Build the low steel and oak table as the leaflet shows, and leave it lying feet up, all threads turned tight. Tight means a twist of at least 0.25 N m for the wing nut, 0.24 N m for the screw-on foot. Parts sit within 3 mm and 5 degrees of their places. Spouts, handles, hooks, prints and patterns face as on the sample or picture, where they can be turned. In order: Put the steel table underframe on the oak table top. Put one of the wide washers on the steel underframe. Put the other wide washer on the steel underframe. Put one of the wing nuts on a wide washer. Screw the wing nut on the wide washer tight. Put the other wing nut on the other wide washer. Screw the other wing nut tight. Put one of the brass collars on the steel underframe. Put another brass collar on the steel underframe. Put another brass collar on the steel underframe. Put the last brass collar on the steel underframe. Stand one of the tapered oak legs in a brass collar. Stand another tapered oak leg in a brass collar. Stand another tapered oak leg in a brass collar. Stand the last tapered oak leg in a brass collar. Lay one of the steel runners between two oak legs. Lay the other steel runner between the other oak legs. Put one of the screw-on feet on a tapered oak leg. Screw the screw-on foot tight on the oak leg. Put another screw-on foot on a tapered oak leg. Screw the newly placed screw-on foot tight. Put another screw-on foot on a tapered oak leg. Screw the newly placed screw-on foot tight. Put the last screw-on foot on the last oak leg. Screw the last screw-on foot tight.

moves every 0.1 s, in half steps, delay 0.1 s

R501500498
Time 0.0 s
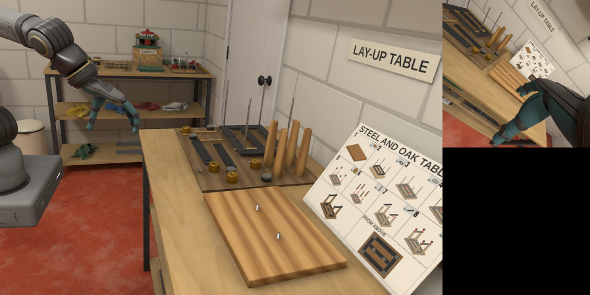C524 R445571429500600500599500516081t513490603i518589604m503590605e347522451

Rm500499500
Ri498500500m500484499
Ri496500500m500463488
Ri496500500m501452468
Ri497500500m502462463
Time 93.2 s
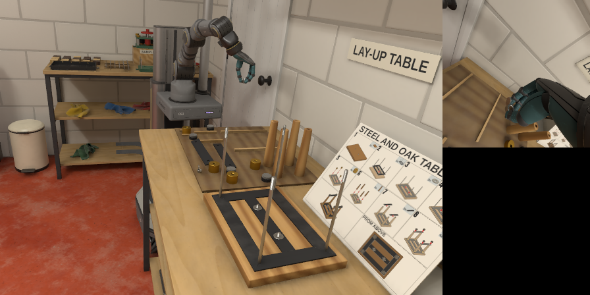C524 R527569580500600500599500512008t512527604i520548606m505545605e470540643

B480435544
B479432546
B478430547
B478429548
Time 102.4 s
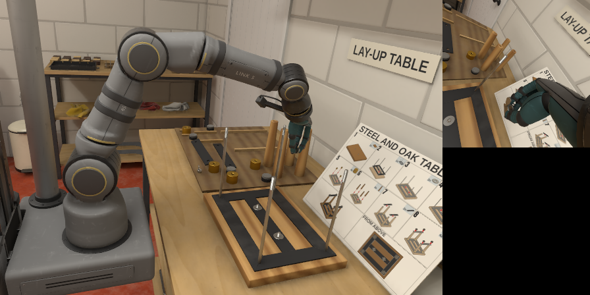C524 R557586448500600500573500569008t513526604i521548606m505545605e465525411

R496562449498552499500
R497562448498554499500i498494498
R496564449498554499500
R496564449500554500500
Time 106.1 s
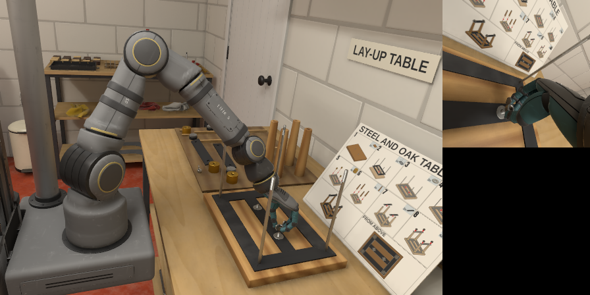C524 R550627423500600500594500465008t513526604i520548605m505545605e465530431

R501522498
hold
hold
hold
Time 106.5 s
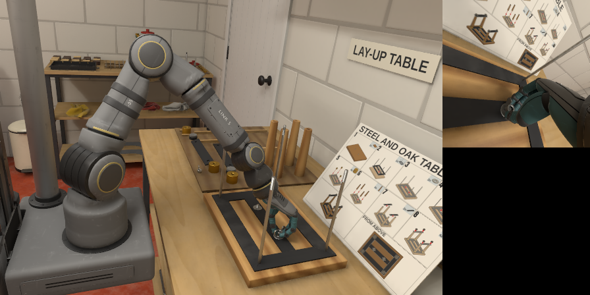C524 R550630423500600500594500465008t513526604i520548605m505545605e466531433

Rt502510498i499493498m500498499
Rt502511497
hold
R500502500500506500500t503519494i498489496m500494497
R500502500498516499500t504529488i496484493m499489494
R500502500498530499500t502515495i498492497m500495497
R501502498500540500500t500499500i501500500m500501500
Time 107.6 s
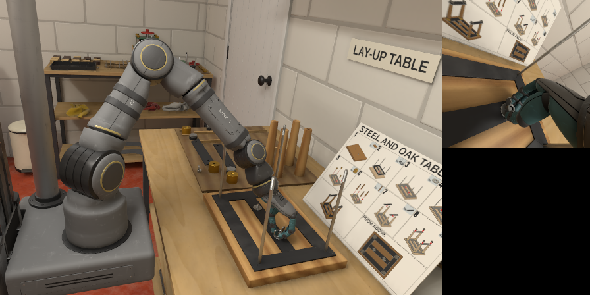C524 R550631423500600499581500441011t512524604i520549606m504546605e466536440

R504494498524538512500t501496500i501503500m501503500
R505492497530544514500m501504500
R505490497534558513500m500504499
R504490495535574511500t500501500i500501500
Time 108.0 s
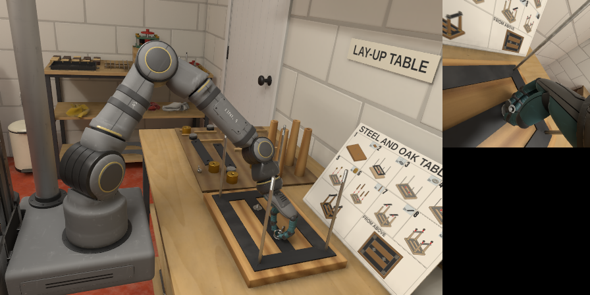C524 R550630423495599512566512426017t513521605i521552606m505549605e470535436

R501492496532592506500t500503500i500502500m500502500
R498496496521610502500m500503501
R497498497510622501500t500503500
R496500499503628500500
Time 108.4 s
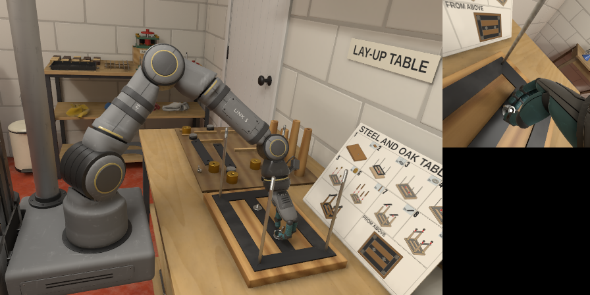C524 R551629423503596528522527406018t513523605i521554606m505552605e473538438

R496500499500632500500m501501500
R496498499500632500500i499500500
R496492499500584500500t501497500i499503500m500504500
R501480498500498500500
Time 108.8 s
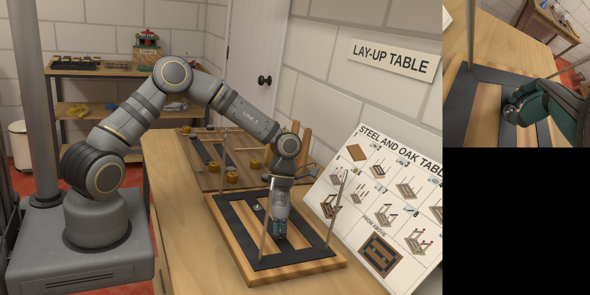C524 R550629423521596521456528414018t511523605i520554606m506555606e479546442

R504470498500418500500
R506462500500366500500
R506468502500344500500
R506480502500338500500t500501500m500499500
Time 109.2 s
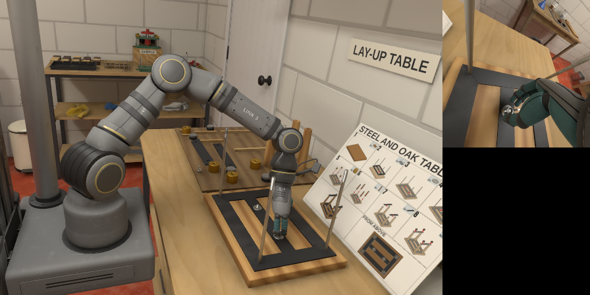C524 R551624423512596527490528405024t513521605i520557606m505558606e473538438

R505490504500336500500
R503496505498336499500
R503498505498334499500
R502498507500334497500
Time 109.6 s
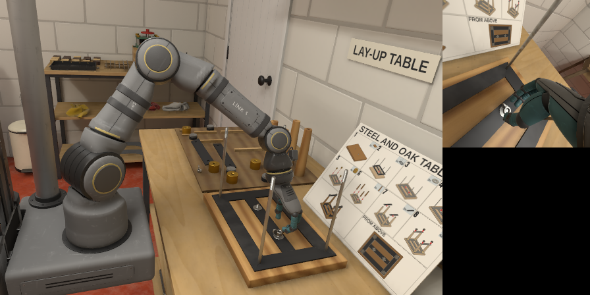C524 R550623424486595526567529432023t513522605i520557606m505557606e470530425

R500496506500334497500t500502499i500498499m500498499
R500496506501336498500t500509498i500495499m500495498
R499496504501336498500t500503499i500498499m500498499
R499496504503334500500t501510498i500495499m500496499
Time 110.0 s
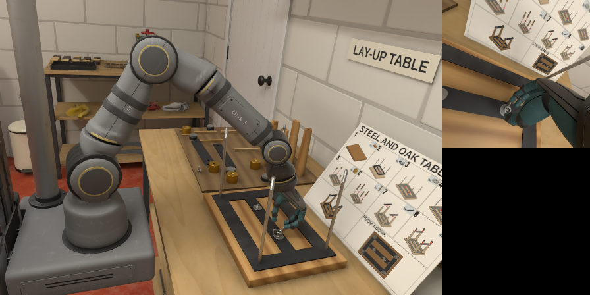C524 R550623425471595505595529509016t513526604i520554605m505554604e473529412

R496498505503334500500t501515495i499492498m500493498
R495498503504334501500t502517494i499491498m500492497
R496502502504340501500t499493502i501503501m500503501
R496508499504350501500
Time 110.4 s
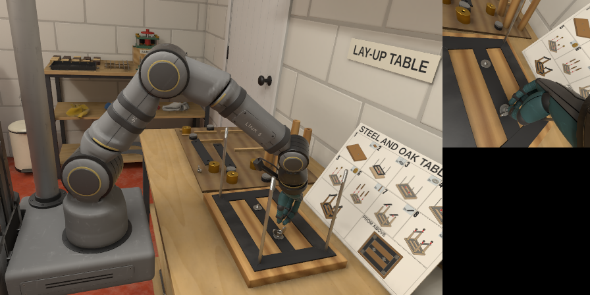C524 R549623425477595481553529580000t514539600i519547603m505547602e481534404

R497520497503392500500e543538492
R498530499503454500500i500503501
R500532500500524500500
R504528501500584500500
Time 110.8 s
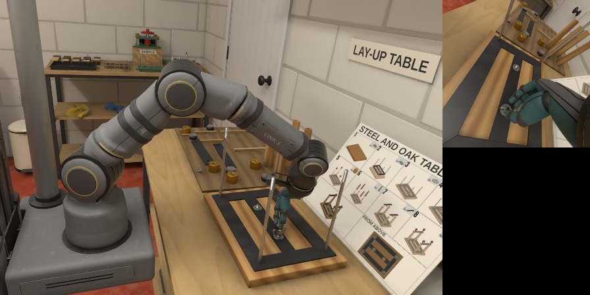C524 R549626424490596473505527596016t513526604i520554605m505554605e487539403

R506518500500624500500
R507510498500644500500
R507504495500650500500
R507502495500652500500m500499501
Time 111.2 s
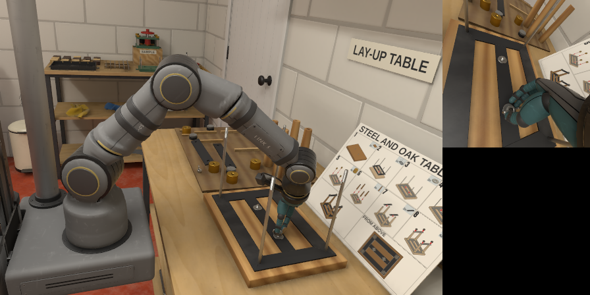C524 R549629425475596484560528575018t512524604i520554606m505555605e481534407

R506500492500654497500
R505500494500654497500
R504498493500654497500t501501500
R504498493501654498500
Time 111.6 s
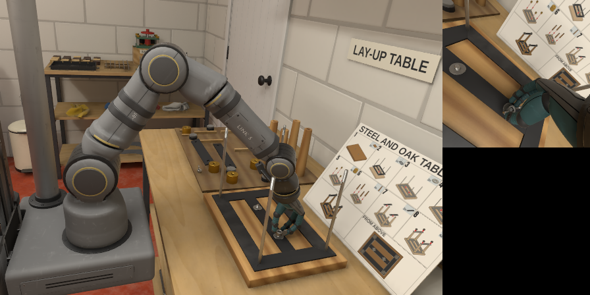C524 R550629425471596506596529507018t512524604i520554606m505555606e475531417

R501498493500654497500t502501501e474522614
R499498492498656499500t502501500m500498499
R498498493498656499500t502501500
R498496493498656499500m500498499
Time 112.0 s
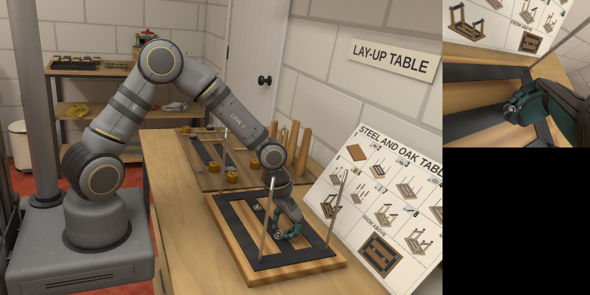C524 R550629424485595526569529434018t512524605i520554606m505555606e472535433

R497496495496654499500m500498499
R497498497497654500500
R496498499497654500500
R494500500500654500500t503502500
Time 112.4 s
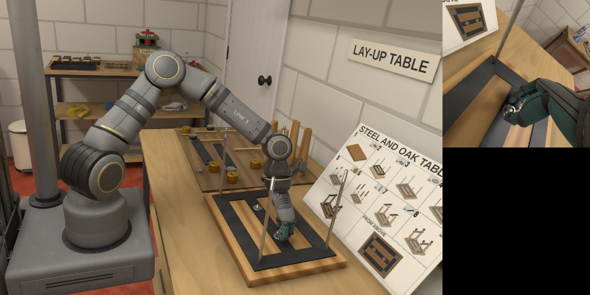C524 R551629423509596528498528404018t512523605i520554606m506554605e474545445

R494500500499630502500
R496500502499586502500t503503500
R498500499t503502499
hold
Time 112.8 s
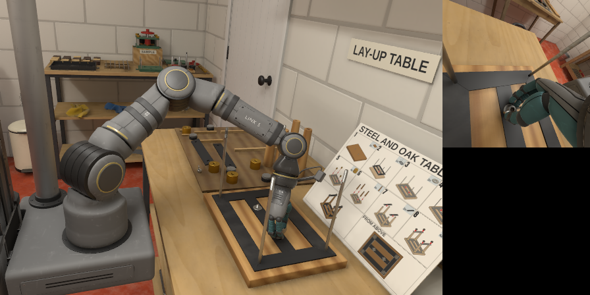C524 R550629423524596516441527424017t512525605i520554606m506554605e479552447

hold
hold
hold
R503488497502452501500t503498500i500503500m500502500
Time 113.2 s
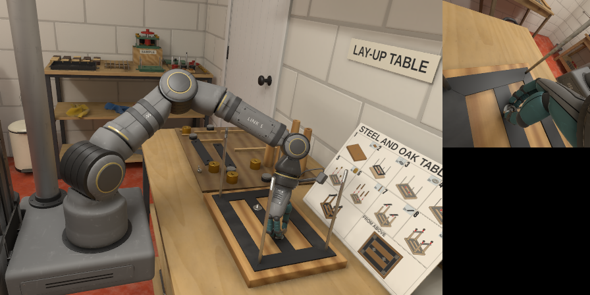C524 R550629423525596515438527427017t513524604i520554606m506554605e479552447

R505474497502402501500
R507464498502360501500t502497500m500503500
R507464501500342500500t500498500
R506474502500338500500t498499500
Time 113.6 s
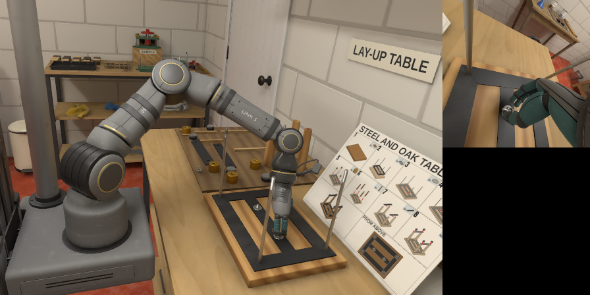C524 R551625423511596527490528405022t515522604i520557606m506557605e473543444

R506486505500336500500
R503494505500336500500
R503496505501334498500
R502496507500334497500
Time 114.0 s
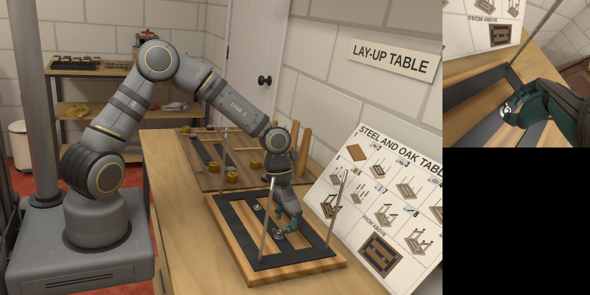C524 R550623424485595526567529432023t513522604i520557606m506557605e470532431

R502496507500334497500t499502500i500497500m500498500
R500496506500336497500t500504499i500497499
R500496506501336498500t501513497i499493498m499494498
R499496504501336498500t500501500i500499500m500499500e540514437
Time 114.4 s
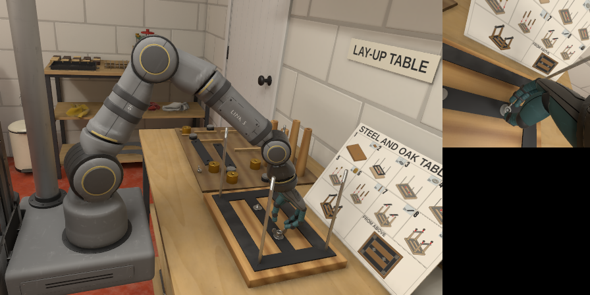C524 R550623425471595505595529509016t513526603i520554605m505555605e473529416

R497496503503334500500t500508498i499495499m500496499
R496498505504334498500t499495502i501502501m500501501
R496500502504336501500t500503500i500499500m500498500
R494506500504344501500t500495502i501503501m500502501
